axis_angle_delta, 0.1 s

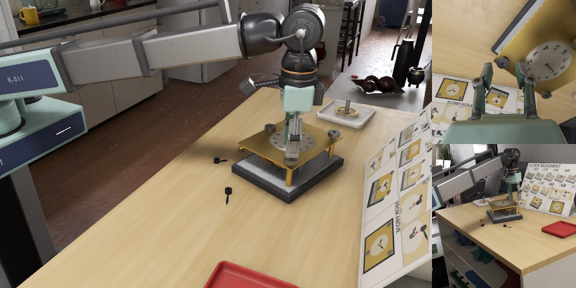R 810 174 127, 0 0 -100, -43 90 0, 42. Base. Camera 996 -444 489, -44 75 -50, 87 50 -1

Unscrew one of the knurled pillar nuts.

position: 0.2 0.0 0.0; rotation: -0.69 -0.08 -0.72 0.4
base: 0.0 0.0 0.0
